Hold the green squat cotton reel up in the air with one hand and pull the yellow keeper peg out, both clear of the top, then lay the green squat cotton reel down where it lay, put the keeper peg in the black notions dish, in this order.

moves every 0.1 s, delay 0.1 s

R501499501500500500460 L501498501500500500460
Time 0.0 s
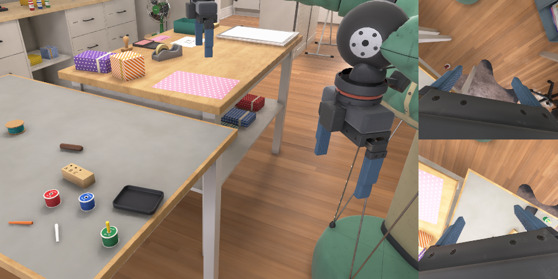C530 R496563488500600500523500403110e529523609 L553578365500600500523500403110e664540307

R499500499499501499460 L497501502498504499460
R497502494498503497460 L490504503495510498460
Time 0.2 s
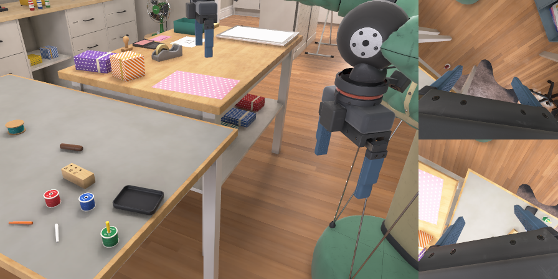C530 R496563488500600500523500403105e529523609 L553578365500600500523500403109e664540307

R494504491498504496460 L484507505492514498466
R493505490498505496460 L482507504491515498500
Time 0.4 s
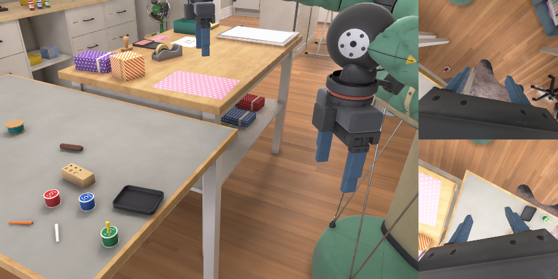C530 R495564486503600498520498402061e529524608 L550579366502600495514495401068e660540308

R493505487498506496466 L482507504491516498500
R492505485497506495500 L482507505491516498500
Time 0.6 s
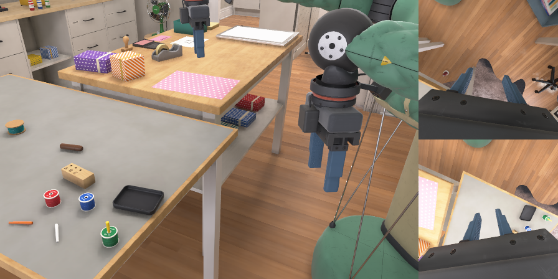C530 R492566483506600497516496401022e528525606 L545582366502599488502488401066e654541309

R491505484496507494500 L482508504491516497500
R491506483496507494500 L481507505491517497500
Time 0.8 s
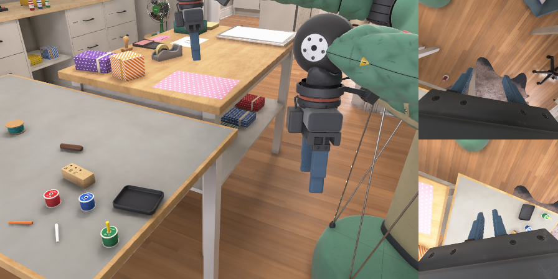C530 R490567480510599494511493401019e526527603 L541584367502598481489482402066e649541310

R490507483497507494500 L481507505491517498500e471498509
R490506483497507494500 L481507505491517498500
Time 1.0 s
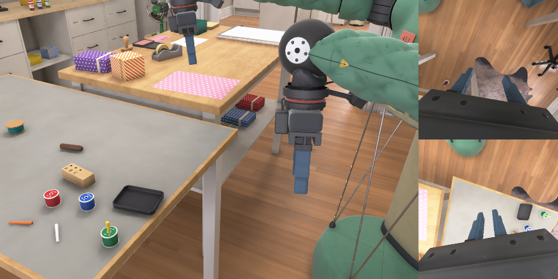C530 R488569476514599491506490401019e525529599 L537586368502597475477476406066e643541312

R491506483496507494500 L480507504491517498500
R490507483496508494500e494510479 L480507505491517498500
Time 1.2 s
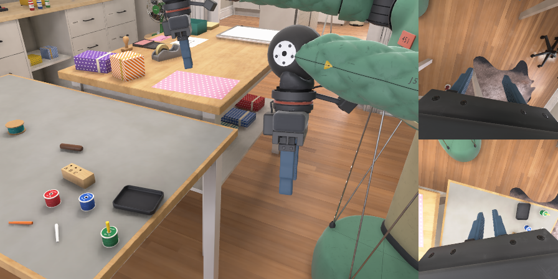C530 R486570472519598488500488401019e524531596 L533588369500595468464470411066e638540313

R490507483496508494500 L481507505490517498500
R491505483496507494500 L481506505490517497500
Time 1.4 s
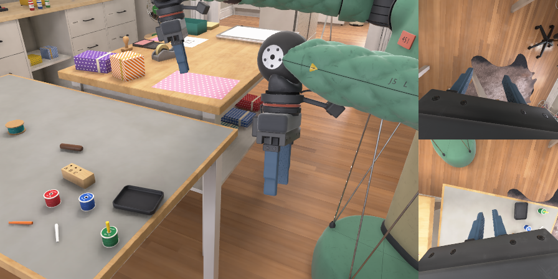C530 R483572468523596484493485401019e523533593 L528590370497593462453465419066e633540315

R490506483497507494500 L480507505491516497500
R490507483497507493500 L479507506491517498500
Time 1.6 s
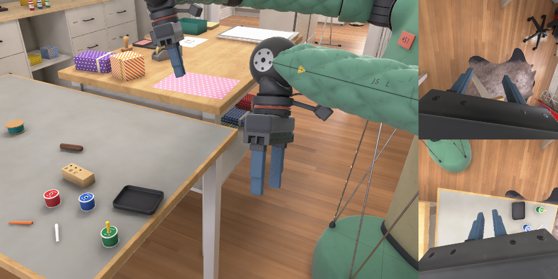C530 R481574464526594480487483402019e522534590 L524592370494590456442461428066e629540317

R490506483496507494500 L479507505491517498500
R490505482496507494500 L480507505491517498500
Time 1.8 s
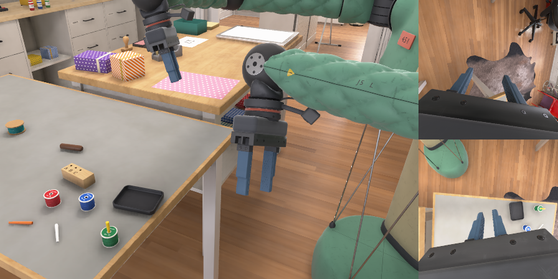C530 R478576460530592477481482404019e521537585 L519594371490587451433458439066e625540319

R490505483496507494500 L480506506491516498500e480497510
R490506483497508494500e497512477 L480507506491517497500
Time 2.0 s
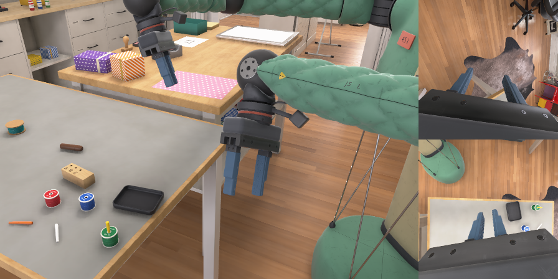C530 R476577456533590473475480405019e520539582 L514596372485584447425456451066e621540321

R490507483497508494500 L479506506491517497500
R489505483496507494500 L479506506491517498500
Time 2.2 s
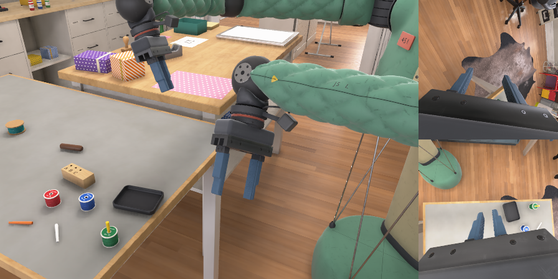C530 R473578452535588469469480407019e520542578 L509597373480580444419455464066e618538322

R490507482496507494500 L480508506491517498500
R489505482496508494500 L479507506491517498500
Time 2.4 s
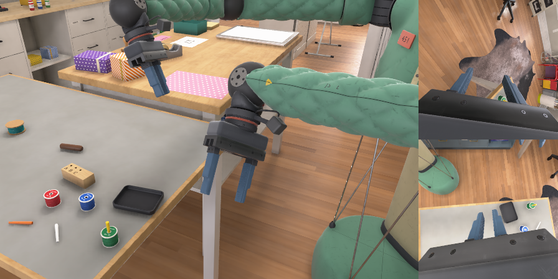C530 R471580448538585464463479410019e519544575 L505599374474577441414454478066e615538324

R490506482496508494500 L479507506491517498500
R490506484497507494500 L479507507491517497500
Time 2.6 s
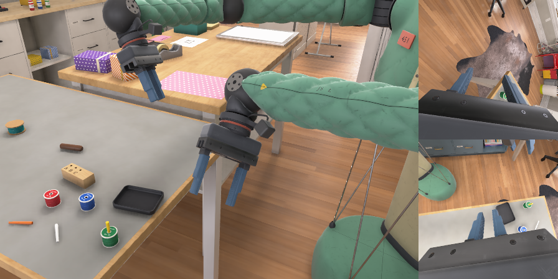C530 R468582444540582460457478413019e519546571 L500601375468573440411455492066e612538326

R489505483497507494500 L479506507491517497500
R489505482496507494500 L479506507491517498500
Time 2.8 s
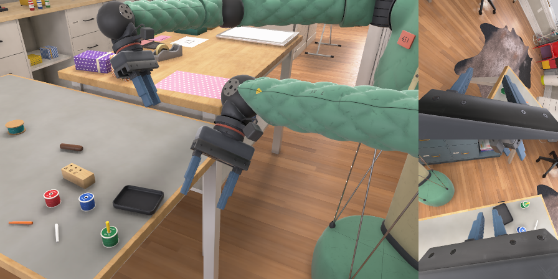C530 R465583440541580456451479415019e519548567 L495603377462570440410457507066e610538327

R490505483496507494500 L480507507491517498500
R490505483497508494500e501509471 L479507508491517498500
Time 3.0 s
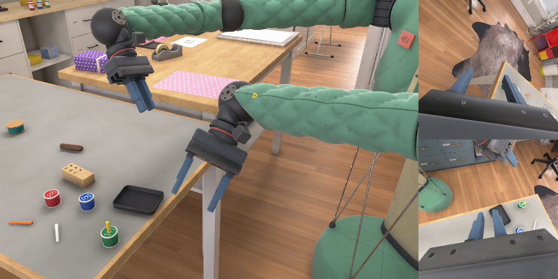C530 R463585436543576451446479419019e519551563 L490605378455567440411459521066e608538328

R489506483497508494500 L479506507491517498500
R489506483496507494500 L479506508491517498500
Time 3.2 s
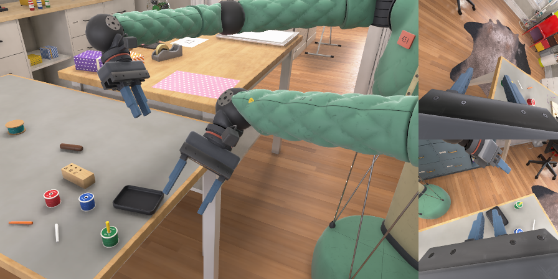C530 R460586432543573447440480423019e519552559 L486607379449564442414463534066e606537330

R489506483496507494500 L479507508491517497500
R489505483497508494500 L479507508491517497500
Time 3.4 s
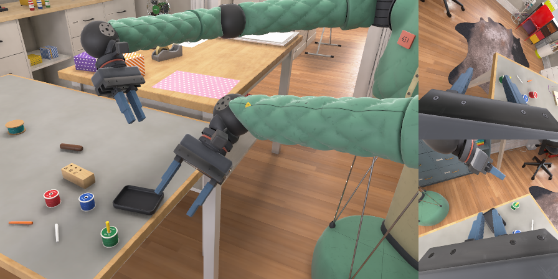C530 R458588428544569443435481426019e519554555 L481609381443561444418467548066e604537331

R489504483497508494500 L480507508492517498500e488499509
R491505484496507494500 L480507509492517498500e488500509
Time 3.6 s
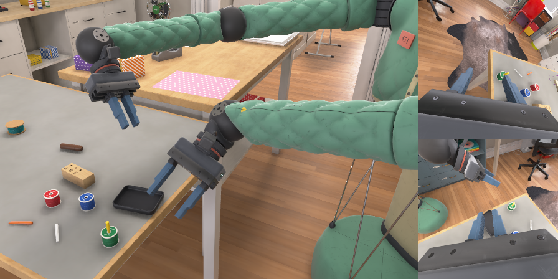C530 R455589424544566439430483431019e519556550 L476611382438559448424473560066e602537332

R492504487497506495500 L479506508491517498500
R492502489498505496500 L480507508491517497500
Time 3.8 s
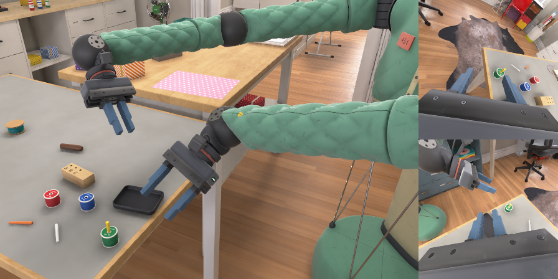C530 R452591420544562435426484435019e520559546 L471613384432557453432478570066e600536334

R494502490498504497500 L480508508491517497500
R496502492498504497500 L481507509491517498500
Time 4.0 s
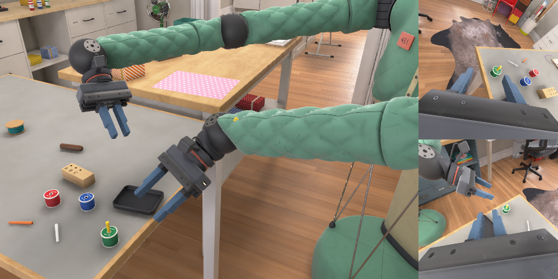C530 R450592418544560433424486437019e520560542 L467615385428555458441485580066e599536335

R496501495498504498500 L482507509492515498500
R497500496499503498500 L484505508493513498500
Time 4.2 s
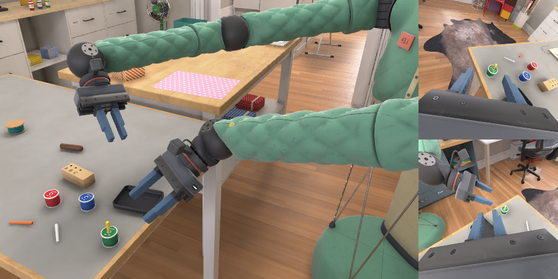C530 R449593416543558431421487440019e521561540 L462617387424554463452491587066e597536336

R499500497499502499500 L488504506495511498500
R500499498499501499500e505498475 L492502504496508499500
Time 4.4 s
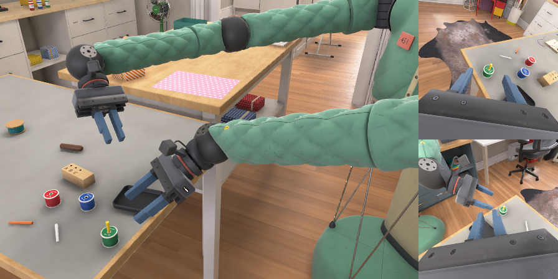C530 R448593415543557430420487441019e521561538 L459619388422553468460497591066e596536338

R500499499 L495500503497505500500
L498500502499503500500
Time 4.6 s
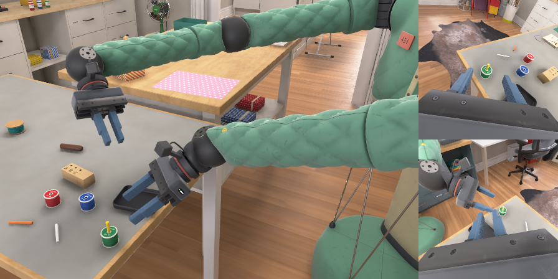C530 R448593414543556429420487442019e521561537 L457619389420553470465499594066e595535338

L500500502
hold
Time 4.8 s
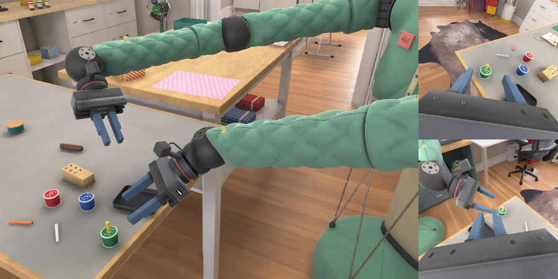C530 R448593414543556429420487442019e522561536 L457620389420553472466500594066e595535338

hold
hold
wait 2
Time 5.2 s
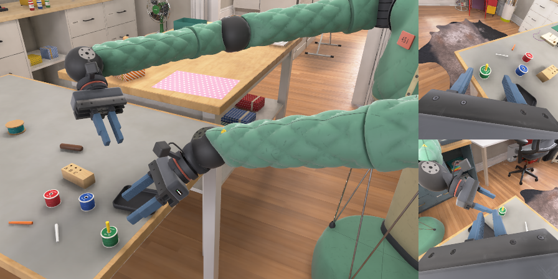C530 R448593414543556429420487442019e521561536 L457620389420553472466499594066e595535338

L502497502
hold
L501497501
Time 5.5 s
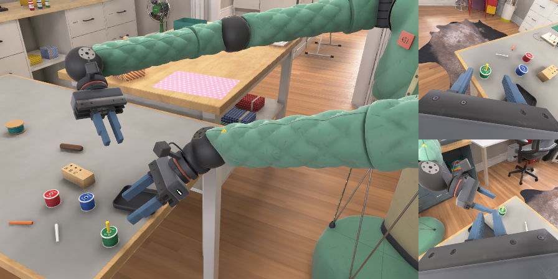C530 R448593414543556429420487442019e521561536 L457619390420553472466499594066e595535338

hold
hold
L496505499
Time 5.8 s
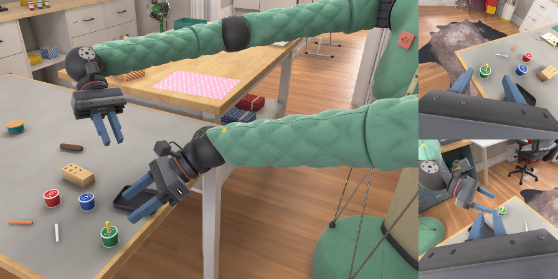C530 R448593414543556429420487442019e522561536 L457619390420553472466499594066e595535338

L491512496499500500500
L487520494
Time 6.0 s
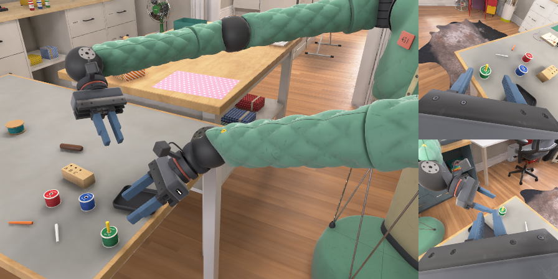C530 R448593414543556429420487442019e521561536 L456620389420553472466499594066e594536339

L484523492e481518516
L484522492
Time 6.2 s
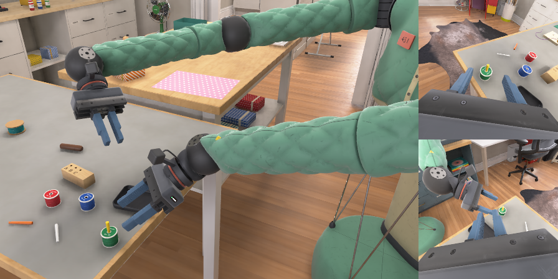C530 R448593414543556429420487442019e522561536 L453625388420553471466500594066e592539340

L487516495
L491511496
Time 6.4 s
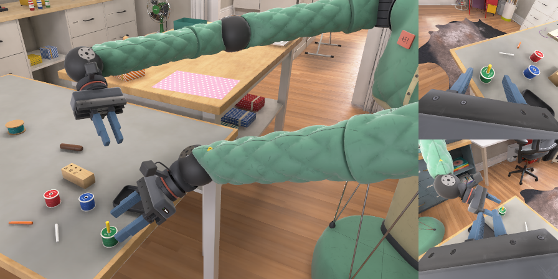C530 R448593414543556429420487442019e522560536 L449630386420553471466500594066e590541343

L493507498
L496503499
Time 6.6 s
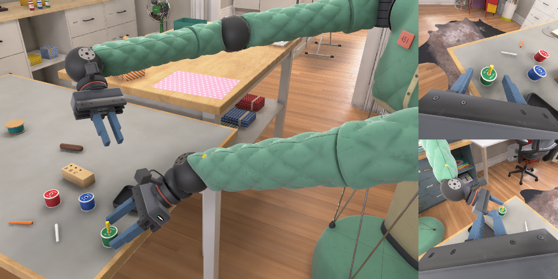C530 R448594414543556429420487442019e522561536 L447633385420553471466500594066e588543344

L498501500
hold
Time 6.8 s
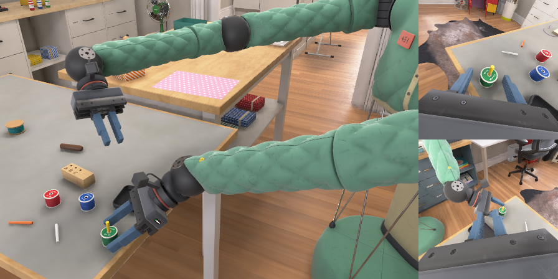C530 R448593414543556429420487442019e521560536 L446635384420553471466500594066e588544345

hold
L501498501500500500460
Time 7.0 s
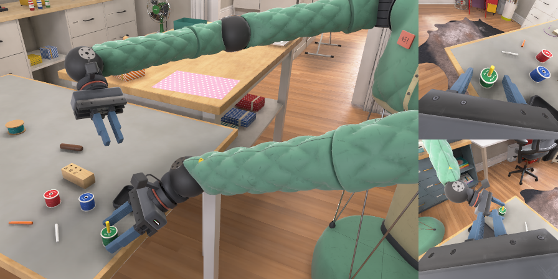C530 R448593414543556429420487442019e522560536 L445635384420553471466500594066e587544345

L501498501500500500460
L501498501500500500460
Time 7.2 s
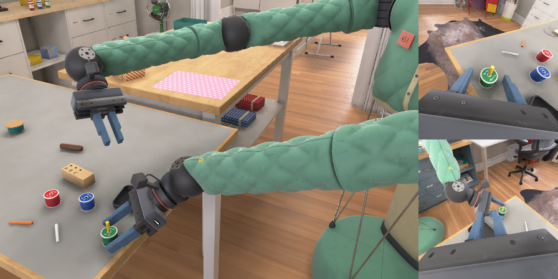C530 R448593414543556429420487442019e522560536 L445635384420553471466500594065e587544345

L501498501500500500460
L501498501500500500490
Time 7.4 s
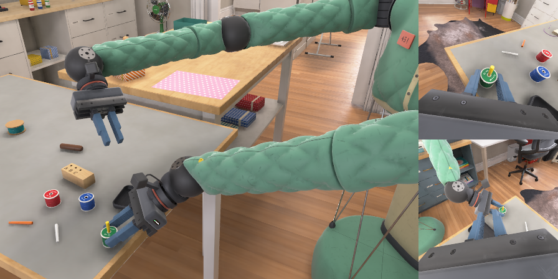C530 R448593414543556429420487442019e522560536 L445635384420553472466500594034e587544345

L501498501500500500490
L501496501500500500490
L501488501
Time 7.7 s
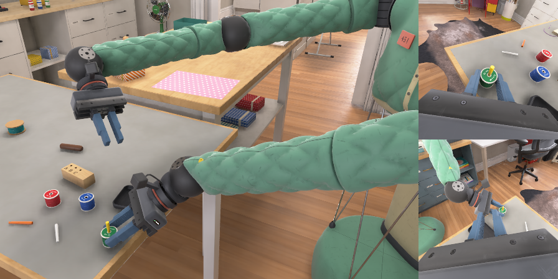C530 R448593414543556429420487442019e522560536 L445635384420553472466500594033e587544345

L501477502
L503466509501500503500
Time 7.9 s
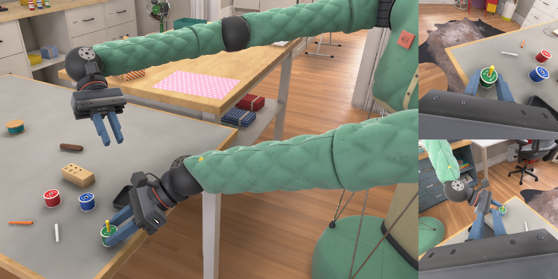C530 R448593414543556429420487442019e522561536 L445633384420553472466500594033e588543344

L505461518503500506500
L506464527506500510500
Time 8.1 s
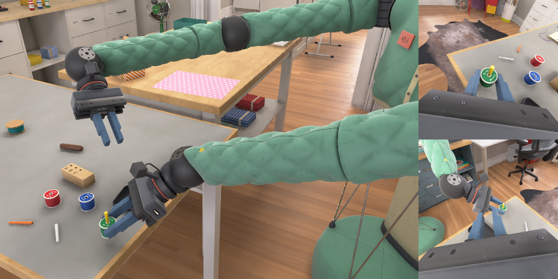C530 R448593414543556429420487442019e522560536 L446626386419552472466499594033e589540343

L507471533507500512500e499511500
Re505501479 L507479532507500512500e498516502
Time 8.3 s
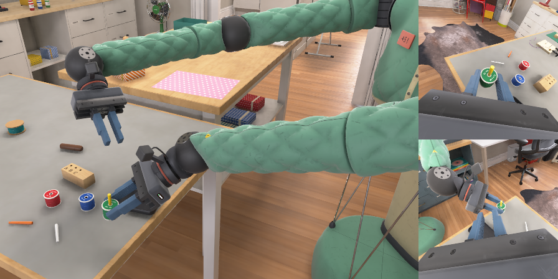C530 R448593414543556429420487442019e522560537 L447618391416548474467492594033e591540341

L506485526506500511500e497516503
R501498502 L505491520504500508500e497516503
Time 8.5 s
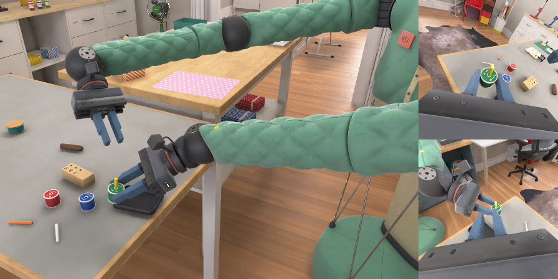C530 R448593414543556429420487442019e522561536 L449614398412541476467484593033e591542341

L504491515503500506500e496514504
L503494509e496509504
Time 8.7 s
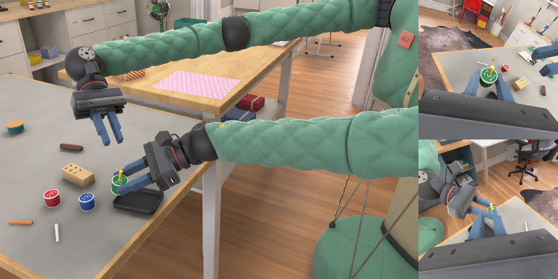C530 R448593414543556429420487442019e522560536 L450612402410536478469479593033e592544341

L501496505501500502500e496506504
R502499501
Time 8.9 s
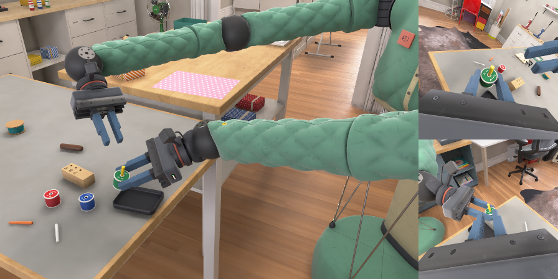C530 R448593414543556429420487442019e522560536 L450611404409535478469477592033e592545340

hold
hold
